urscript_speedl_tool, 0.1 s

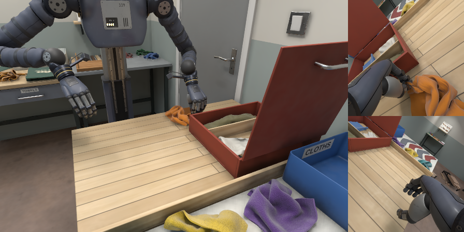R -316 354 723, 18 98 5, 66 -8 -75, 47, tips 15 16 124, 21 78 126, 4 78 125, -13 78 121, -28 80 109. L 94 455 898, 0 100 0, -39 0 92, 0, tips 14 -42 124, 23 -52 126, 7 -49 126, -12 -47 122, -28 -49 109. Base. Camera 1304, 0 46 89, 100 -1 0

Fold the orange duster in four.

speedl(in_tool([0.000, 0.022, 0.007, 0.04, 0.43, 0.08]), a=5) # right
rq_move(129) # right
set_thumb([0.000, 0.000, 0.000]) # right
set_index([0.000, 0.000, 0.000]) # right
set_middle([0.000, 0.000, 0.000]) # right
set_ring([0.000, 0.000, 0.000]) # right
set_little([0.000, 0.000, 0.000]) # right
speedl(in_tool([0.049, 0.000, -0.135, 0.00, 0.00, 0.00]), a=5) # left
rq_move(255) # left
set_thumb([0.000, 0.000, 0.000]) # left
set_index([0.000, 0.000, 0.000]) # left
set_middle([0.000, 0.000, 0.000]) # left
set_ring([0.000, 0.000, 0.000]) # left
set_little([0.000, 0.000, 0.000]) # left
set_base([0.000, 0.000, 0.00])
